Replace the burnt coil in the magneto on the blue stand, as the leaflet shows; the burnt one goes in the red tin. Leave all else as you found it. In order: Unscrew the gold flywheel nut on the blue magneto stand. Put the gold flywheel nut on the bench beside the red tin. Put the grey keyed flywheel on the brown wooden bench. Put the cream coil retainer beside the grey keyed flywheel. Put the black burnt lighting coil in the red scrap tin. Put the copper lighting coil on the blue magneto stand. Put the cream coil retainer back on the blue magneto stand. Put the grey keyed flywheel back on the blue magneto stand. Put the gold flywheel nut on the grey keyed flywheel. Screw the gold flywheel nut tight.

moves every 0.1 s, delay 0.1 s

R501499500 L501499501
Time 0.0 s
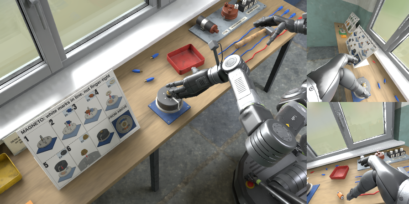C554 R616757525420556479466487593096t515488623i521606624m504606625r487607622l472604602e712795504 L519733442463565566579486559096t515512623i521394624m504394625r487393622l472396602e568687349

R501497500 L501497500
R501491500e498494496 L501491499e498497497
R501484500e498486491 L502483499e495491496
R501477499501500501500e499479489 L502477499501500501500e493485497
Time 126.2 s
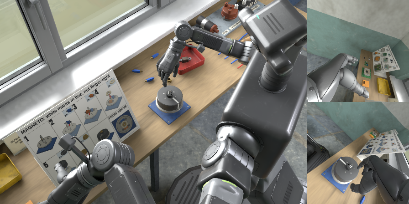C554 R511775476501600499441499419034t515513624i515581626m506544574r490541566l479539559e595747484 L428694324435565538539486591096t515512623i521394624m504394625r487393622l472396602e509657263

R501519549501476501500
R501521546501477501500
R500528537501482500500
R500535525501487500500
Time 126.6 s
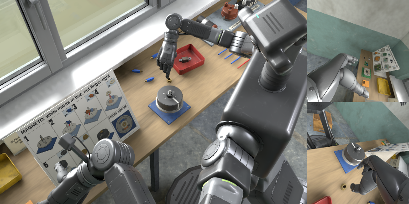C554 R512784496500600499472499404034t515513624i515581626m506544574r490541566l479539559e585740491 L428694324435565538539486591096t515512623i521394624m504394625r487393622l472396602e509657263

R500532513501493500500
R501524506
R501513501
R501505500
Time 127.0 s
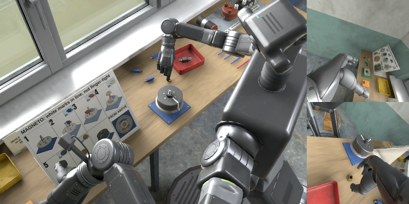C554 R512796501500600499481499402034t515513624i515581626m506544574r490541566l479539559e578739491 L428694325435565538539486591096t515512623i521394624m504394625r487393622l472396602e509657263

hold
hold
hold
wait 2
R500504501t500505501i500496500
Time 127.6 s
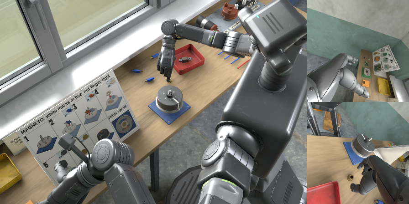C554 R512797501500600500481500402034t515513624i515581626m506544574r490541566l479539559e578740490 L428694324435565538539486591096t515512623i521394624m504394625r487393622l472396602e509657263

R500509501500501500500i500495500
R500512501t500505500i500495500
R501513500500501501500t500505500i500494500
R500511500500501501500i500494500
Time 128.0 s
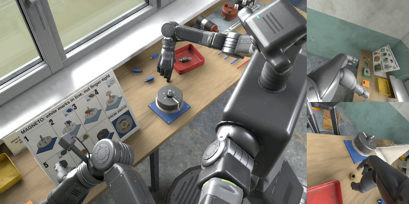C554 R512801502500600500480500402027t515518625i515576626m506544574r490541566l479539559e578740490 L428694324435565538539486591096t515512623i521394624m504394625r487393622l472396602e509657263

R500509500t500504500i500494500
R500507501t500505500i500494500
R500507501t500505500i500494500
Rt500505500i500494500
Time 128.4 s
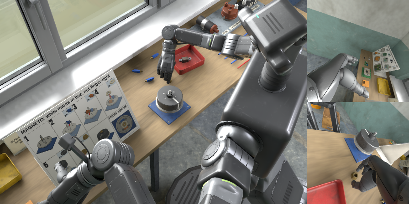C554 R512805501500600500479500402018t515523625i515569626m507544574r490541566l479539559e577741489 L428694324435565538539486591096t515512623i521394624m504394625r487393622l472396602e509657263

Rt500505500i500494500
Rt500505500i501493500
Rt500505500i501493500
R501500500t500505500i501493500
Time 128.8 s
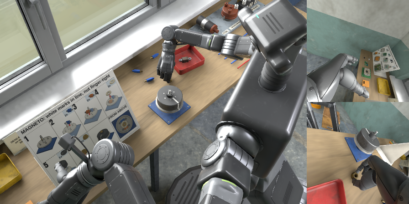C554 R512805501500600500479500402009t515529625i515561626m507544574r490541566l479539559e576741488 L428694324435565538539486591096t515512623i521394624m504394625r487393622l472396602e509657263

Rt500504499i500495499
Rt501511497i502489496m500500498r500500498l500500498
Rt502517494i503484493m500500497r500500497
Rt502519494i503483493m500500497l500500497
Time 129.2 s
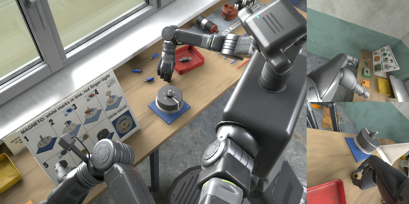C554 R512805501500600500479500402007t515530625i516559626m507544573r490541565l479540559e577741488 L428694324435565538539486591096t515512623i521394624m504394625r487393622l472396602e509657263

Rt502520494i503482493m500500497r500500497
R500494500m500500497r500500497l501501498
R500486500t502519494m500500497l501501498
R500473501m500500497r500500497l501501498
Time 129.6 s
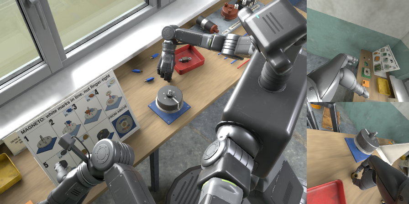C554 R512804501500600500479500402006t515531625i517559626m507544569r490540561l479540556e577741488 L428694324435565538539486591096t515512623i521394624m504394625r487393622l472396602e509657263

R500460500500499500500
R500454493499489500500m500500497r500501497l500500498
R500457483499474500500e490484512
R499465475500463499500t503519494m500500497r500501498l500500498e483476516
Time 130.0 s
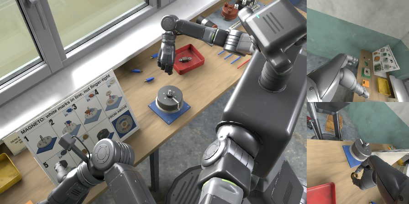C554 R512788499499600500490500400006t515531625i517559626m507544566r490541559l479541553e579738492 L428694325435565538539486591096t515512623i521394624m504394625r487393622l472396602e509657263

R499475472500458499500e479471516
R499484471499456499500m500501498r499501498l500501498e476470513
R500487471499455500500e474471510
R500487471499455500500e473471507
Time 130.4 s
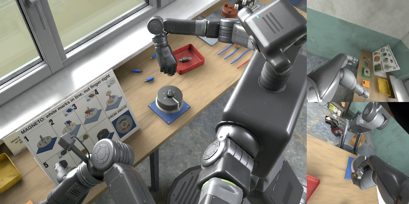C554 R511778487500600500550500413006t515531625i517559626m507545563r490542556l479541551e572727498 L428694324435565538539486591096t515512623i521394624m504394625r487393622l472396602e509657263

R500487471499455500500e471469504
R500487471500455499500e469467501
R500487471500456499500e468465498
R500488471500457500500e466463495
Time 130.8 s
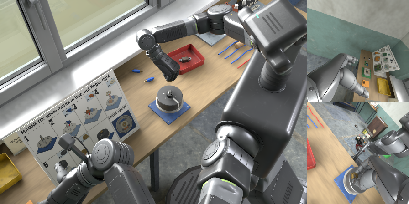C554 R511772475500600500593500462006t515531625i517559626m507545563r490542556l478542551e560714500 L428694324435565538539486591096t515512623i521394624m504394625r487393622l472396602e509657263

R500491472499458500500e467462492
R501499478499466499500e471469489
R501509487500479499500e480481490
R501512495500491500500e489493493
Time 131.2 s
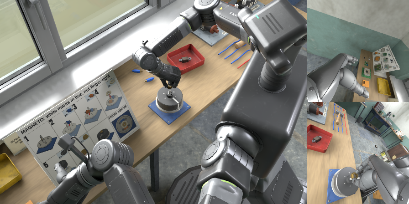C554 R511771464500600500599500517006t515531625i517559626m507545563r490542556l478542551e546699497 L427694324435565538539486591096t515512623i521394624m504394625r487393622l472396602e509657263

R501507499499497500500e497498498
hold
hold
Rt504519494r500501500
